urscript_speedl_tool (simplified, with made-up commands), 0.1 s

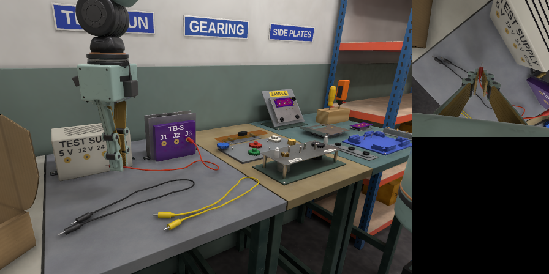R -221 267 601, 0 100 0, 21 0 98, 11. Base. Camera 355, 0 31 95, 100 -1 0

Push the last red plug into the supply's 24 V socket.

speedl(in_tool([0.038, 0.011, -0.051, -0.01, -0.01, 1.13]), a=5)
rq_move(255)
set_base([0.000, 0.000, 0.00])
